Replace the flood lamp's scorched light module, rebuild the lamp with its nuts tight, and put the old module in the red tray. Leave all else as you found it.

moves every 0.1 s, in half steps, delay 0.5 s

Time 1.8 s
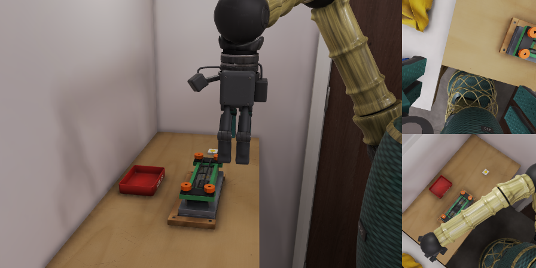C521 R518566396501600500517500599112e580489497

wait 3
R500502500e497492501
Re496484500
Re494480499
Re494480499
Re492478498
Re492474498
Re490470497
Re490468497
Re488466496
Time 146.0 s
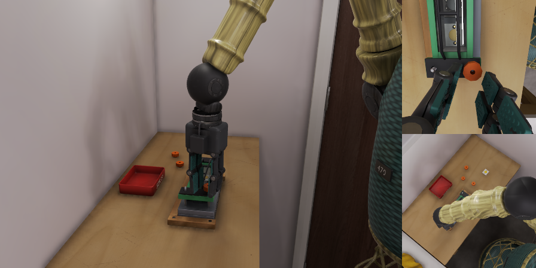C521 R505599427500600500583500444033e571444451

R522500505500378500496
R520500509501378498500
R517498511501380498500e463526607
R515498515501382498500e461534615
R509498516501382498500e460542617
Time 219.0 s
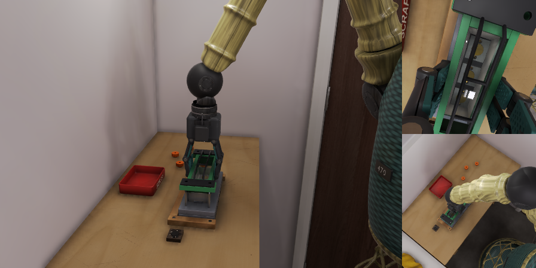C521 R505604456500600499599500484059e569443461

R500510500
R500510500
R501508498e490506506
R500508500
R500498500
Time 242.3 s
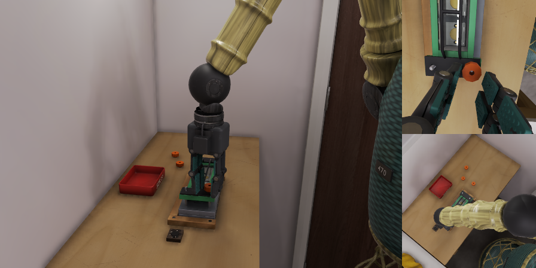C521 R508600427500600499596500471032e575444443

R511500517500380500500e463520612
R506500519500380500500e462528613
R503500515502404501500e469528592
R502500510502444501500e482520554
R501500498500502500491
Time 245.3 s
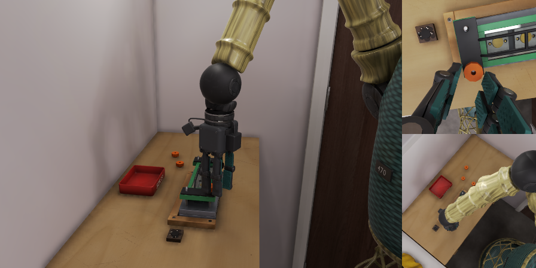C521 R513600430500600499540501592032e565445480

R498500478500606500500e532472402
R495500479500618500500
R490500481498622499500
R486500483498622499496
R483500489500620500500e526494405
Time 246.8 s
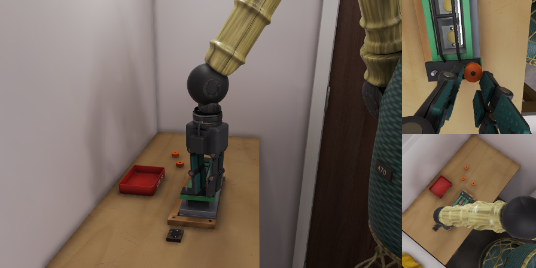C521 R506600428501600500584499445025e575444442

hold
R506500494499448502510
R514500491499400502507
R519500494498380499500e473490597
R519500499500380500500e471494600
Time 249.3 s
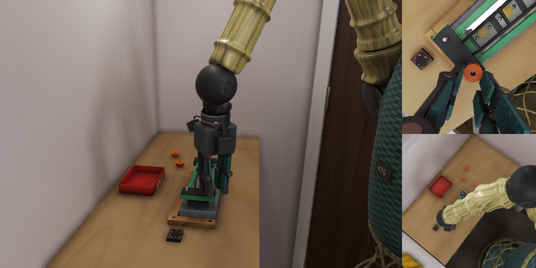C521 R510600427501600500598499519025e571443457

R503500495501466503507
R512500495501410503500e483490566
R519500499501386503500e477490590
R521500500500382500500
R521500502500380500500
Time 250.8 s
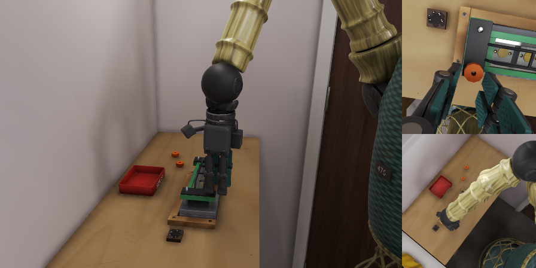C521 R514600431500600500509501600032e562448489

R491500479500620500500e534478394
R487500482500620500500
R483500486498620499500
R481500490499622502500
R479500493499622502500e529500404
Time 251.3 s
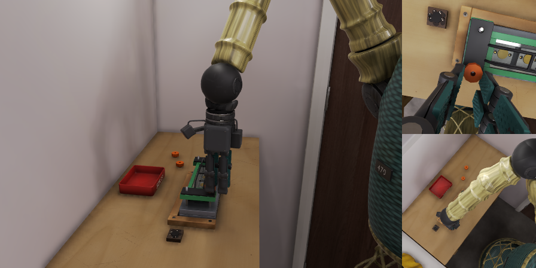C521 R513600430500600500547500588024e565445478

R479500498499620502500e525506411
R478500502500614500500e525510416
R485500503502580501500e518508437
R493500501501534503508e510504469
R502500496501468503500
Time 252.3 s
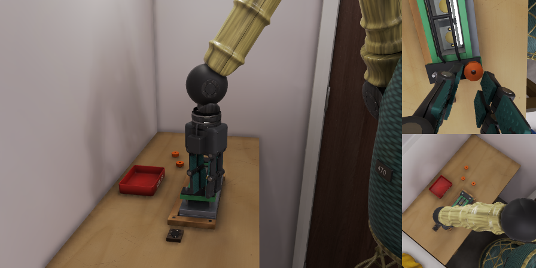C521 R506600427501600500588499452032e574444442

R514498512500384500500
R514500517500382500500e467518605
R510500519500380500500e466524611
R504500518502388501500e466530606
R502500513502422501500
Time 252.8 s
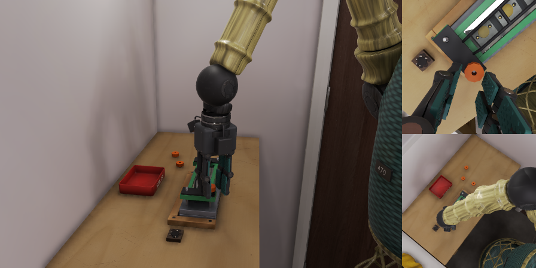C521 R511600427500600500588500548032e570443461

R502500505500468500491
R500500491500534500500
R499500481501590498500
R495500479501616498497e533472393
R491500479500620500500e532478397
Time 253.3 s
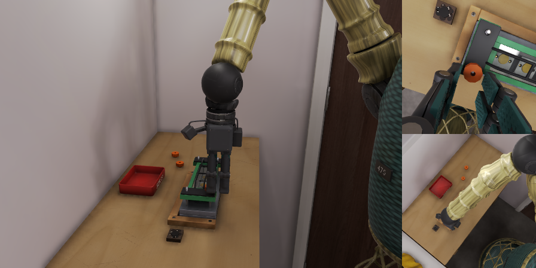C521 R514600432500600499502501600032e562448489

R486500483497620501500
R483500486497622501500
R481500490500622500500
R478500495500622500500e527502403
R478500499499620502500e524506413
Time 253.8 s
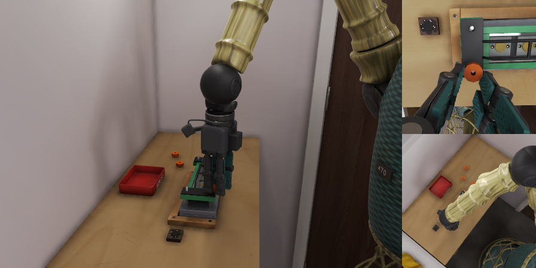C521 R513600429500600500565500576025e566444473

R480500503501612503500e524508417
R485500503501578503500e518508437
R492500502501540503500
R496500500501514503500
hold
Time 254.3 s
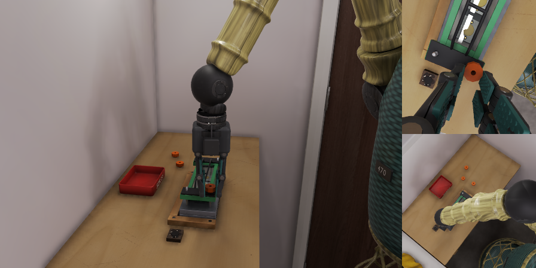C521 R508600427501600499599499485024e572443452

hold
R506500494500450500508
R514500491500400500500
R517500493499380502500e476490591
R519500499499378502500e472494599
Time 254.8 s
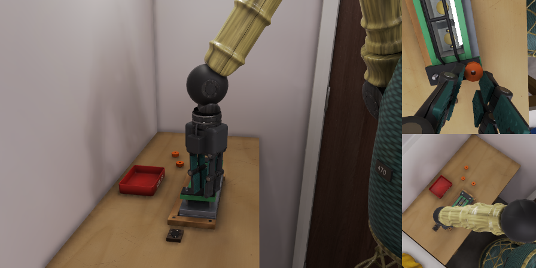C521 R506600428500600499580499440024e575445439

R519500503500376500500e469498604
R519500508500378500500
R516500513498380499500
R514500517500380500500e466518611
R508498518500380500500e464524614
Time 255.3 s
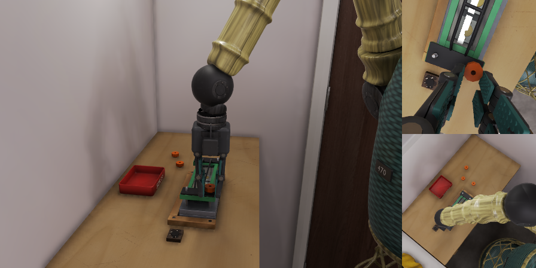C521 R509600427500600500600500503024e572443450

R504500518500388500500e466530606
R502500513500422500500e475524575
R503500504500468500491e490512531
R500498491500536500500
R499500481501590498500e526474414
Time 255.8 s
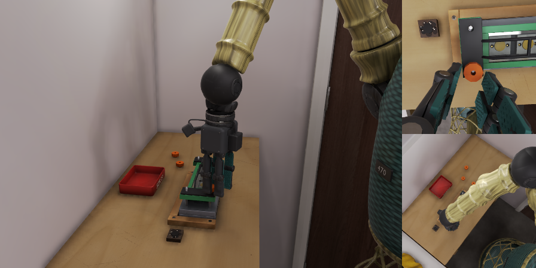C521 R513600430500600500529500596032e563446483

R494500477501614498500e531474396
R490500481500620500500e532478394
R485500485499618502500e532484399
R483500489500620500497
R481500492500618500500
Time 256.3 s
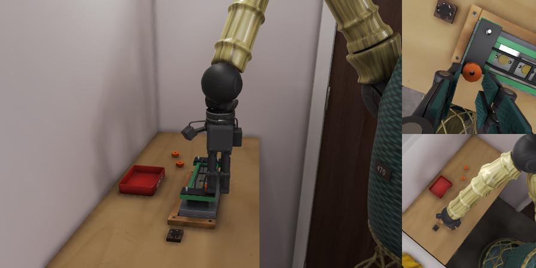C521 R514600430500600499526501597032e563447484

R480500496500618500500
R479500500499618502500e526504414
R482500504501612503500e525508420
R486500504502578501500e520508438
R495500502502530501508e510504469
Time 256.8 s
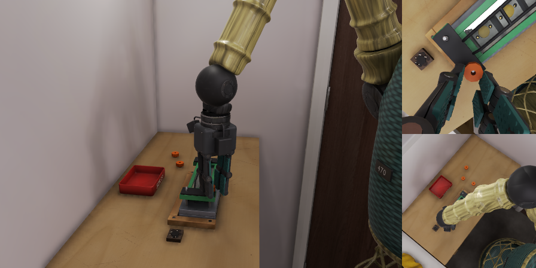C521 R510600427501600500598499518024e570443457

R506500497501464503500
R514500494501410503500
R519500499502384501500
R520500501500380500500e472496594
R519500503500380500500e470500602
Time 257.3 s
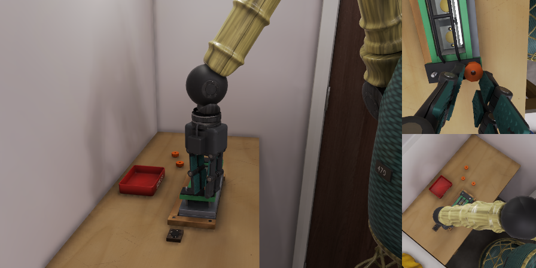C521 R506600427501600499582499443024e574445442

R519498508500382500500e471504600
R517498511500382500500e469510599
R515500515502382501500e468516603
R508500518502382501500
R504500518500388500500
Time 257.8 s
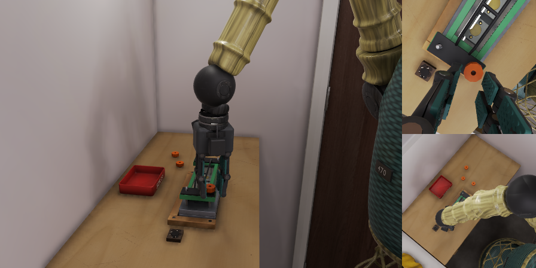C521 R510600427500600500593500537032e569443461

R501500514500422500500
R502500505500468500491
R500500491500534500500
R499500481500590500500e526474418
R495500479500616500497
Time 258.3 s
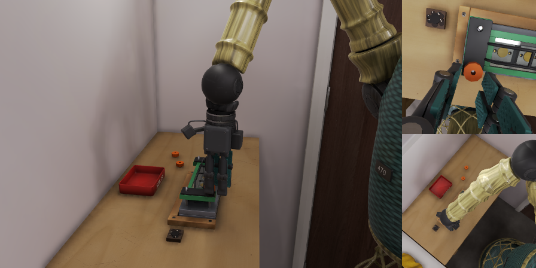C521 R514600431500600500509500600032e561448489

R491500479498622499500
R486500483498622499500
R483500486500620500500e528492401
R480500491500620500500
R480500496500620500500
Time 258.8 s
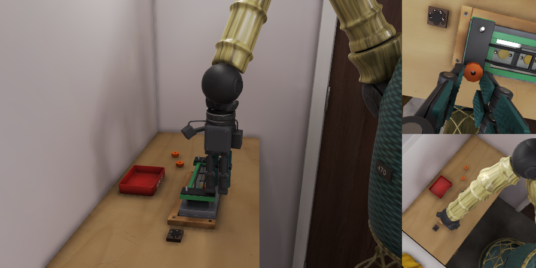C521 R513600429500600500546501589025e564445479

R479500500500620500500
R482500504499612502500e524508417
R486500504501578503500e517506443
R495500502502532501508
R504500497502464501500
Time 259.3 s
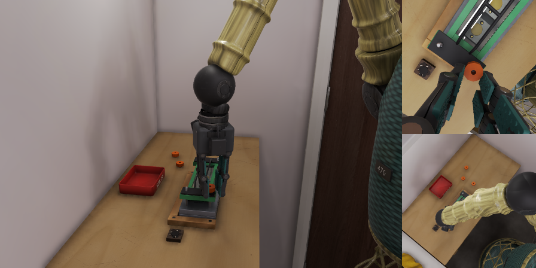C521 R509600427501600499600499507024e570443458

R514500494501410503500
R519500499501386503500e480492584
R520500501502380501500
R520500504500378500500
R520500506500380500500
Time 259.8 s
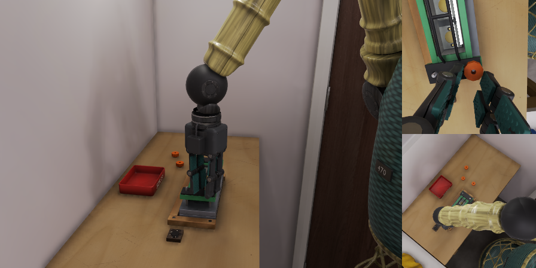C521 R506600427501600500588499453032e574444443

R516500513500382500500e468510601
R514500517502382501500e465516608
R508498518500384500500
R504500518500388500500
R502500513500422500500
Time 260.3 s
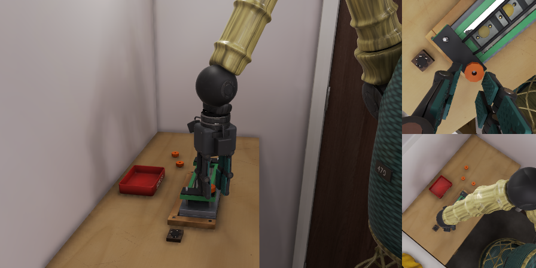C521 R511600427500600499582501557032e568443466

R502500505502468501491
R500498491500534500500e511490467
R499500481500590500500e525476420
R495500479501614498497
R491500479498620499500
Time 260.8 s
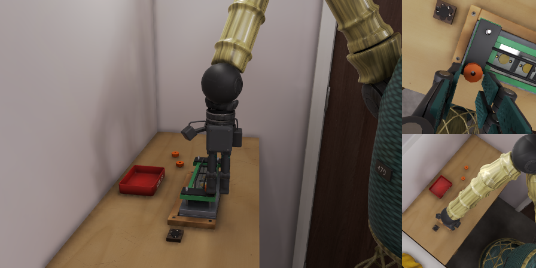C521 R514600432500600499502501600032e561448489

R487500482498622499500
R483500486500622500500e530490398
R481500490500620500500e528496406
R479500493499620502500e527500408
R478500499499620502500e527504408
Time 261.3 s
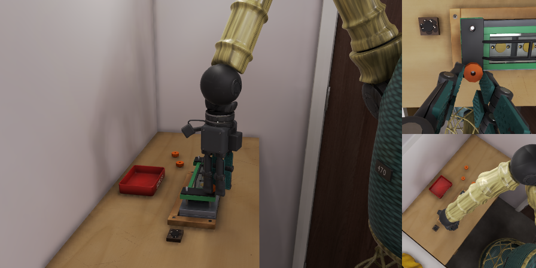C521 R513600429500600500564500577025e566444474

R480500503499614502500e524508413
R486500504502580501500e518508437
R492500502502538501500e512506465
R496500500501514503500
hold
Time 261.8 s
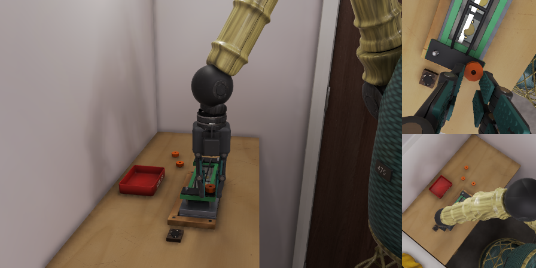C521 R508600427501600499597499475024e572444449

R498500499
hold
R501500498500490500508
R506500497500450500500
R514500494501404503500
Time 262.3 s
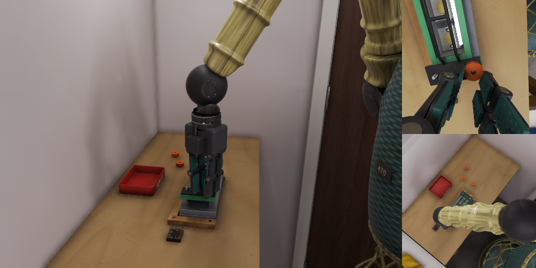C521 R506600427500600499579499439024e575445440

R520500497501382503500e476490587
R521500500500380500500
R519500503500382500500
R517500507500382500500e473506597
R517498511502380501500e469510604
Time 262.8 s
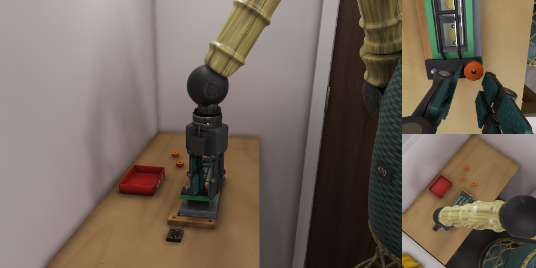C521 R507600427500600500596500471032e573444446

R514500517502380501500
R507500520500382500500
R504500518500388500500e466532606
R502500513500422500500e475526575
R502500505502470501491e488512530
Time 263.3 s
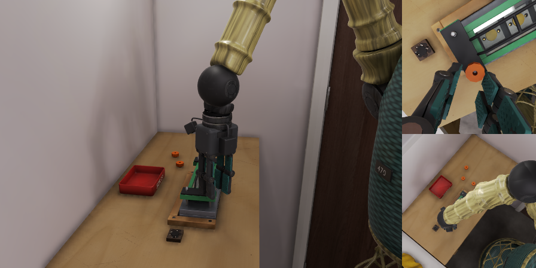C521 R512600428500600500568500574032e566444472

R500498491500534500500
R499500481501590498500
R495500479501616498500
R491500479500620500500
R486500483497620501497e531484401
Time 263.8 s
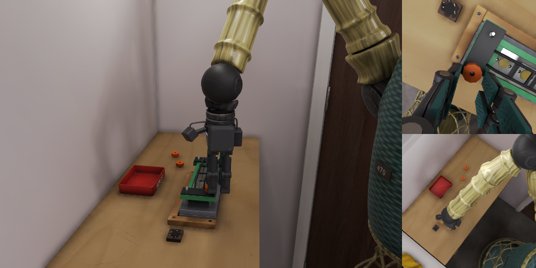C521 R514601432500600499495501600032e560450493

R483500486497620501500e527492408
R480500491500620500500e527496408
R479500493500620500500e528502406
R478500499500620500500e527504408
R480500503499612502500e526508414
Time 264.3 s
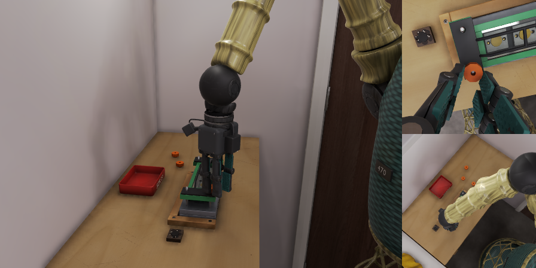C521 R512600428500600500580500559024e567444468

R486500504501578503500e520506438
R493500501501532503508
R504500497501466503500
R513500493501410503500
R520500497502384501500e479492582
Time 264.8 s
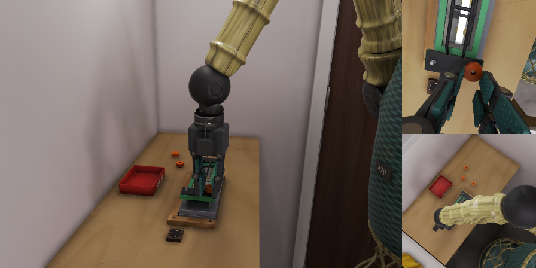C521 R507600427501600499594498465024e572444449

R521500500502380501500e473496592
R519500503500382500500
R519500508500380500500
R516500513500382500500
R514498517500382500500e468516606
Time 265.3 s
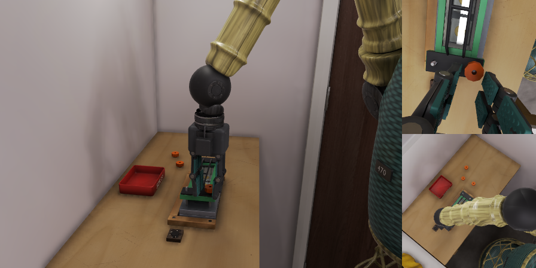C521 R508600427500600500600500494032e572443452

R508498518502382501500e465524613
R504500518502388501500
R501500512500422500500
R500500504500468500491
R502500492500534500500
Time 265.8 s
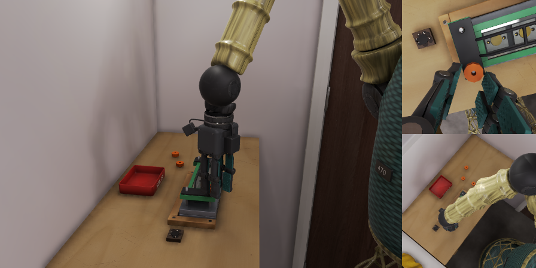C521 R513600429500600499559500581032e566444472

R501500482500590500500e527474415
R495500479501616498497
R493500480498622499500
R486500483498622499500
R483500486500620500500e527492403
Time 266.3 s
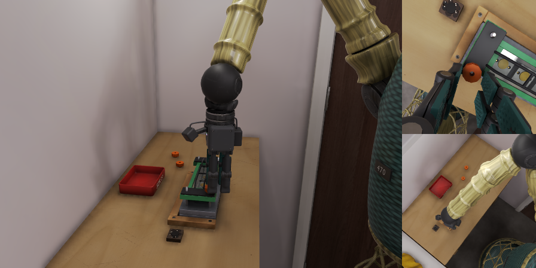C521 R513600432500600499498501600025e560450493

R481502490500620500500
R479500493499620502500
R478502499499622502500
R480502503501612503500e523508415
R487500502501570503500e515506447
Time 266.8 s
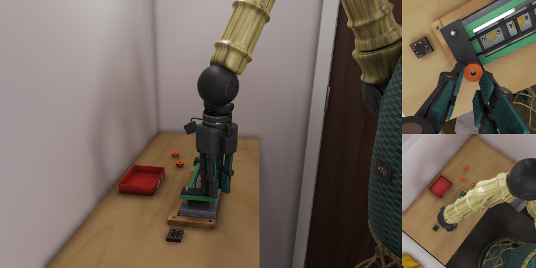C521 R511600428501600500586499550024e567444468

R494500499501526503500
R496500498
hold
R501500498500500500500
hold
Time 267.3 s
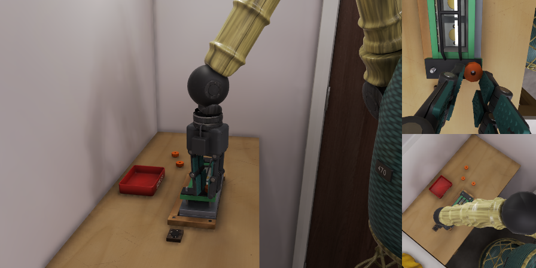C521 R506600427501600499586499448024e574444443

hold
hold
R499500497500500500510
hold
R500500500
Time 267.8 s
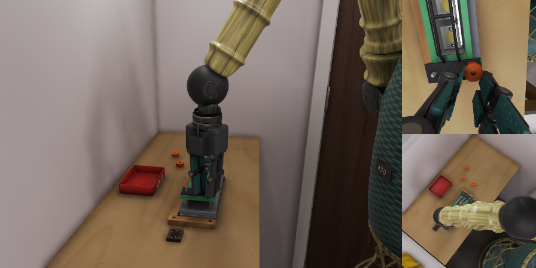C521 R506600427501600500584499446024e574444441

hold
hold
R500486500499498502500
R499470502
R499464515500492500500
R497468535500486500500
